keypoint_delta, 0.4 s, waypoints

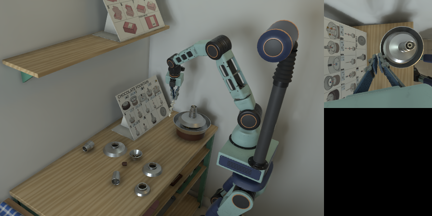R 133 864 1658, 9 95 31, 94 2 -33, 6. Base. Camera 1897, 3 50 87, 100 -6 0

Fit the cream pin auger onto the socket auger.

R543435440526448581515447588 B500500500
